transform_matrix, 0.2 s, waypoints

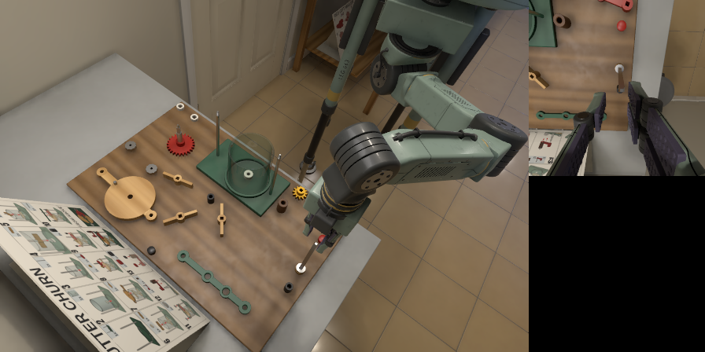R 766 -68 220, -1 0 -100, 26 97 0, 26. Base. Camera 1068 -128 807, -54 -11 -84, -36 93 11
matrix: -0.966 0.259 -0.005 0.766 0.259 0.966 0.001 -0.068 0.005 -0.001 -1.000 0.220; gripper: 0.026
base: 0.000 0.000 0.000

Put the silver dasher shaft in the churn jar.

matrix: -0.960 0.279 0.007 0.772 0.279 0.960 0.002 -0.063 -0.006 0.003 -1.000 0.211
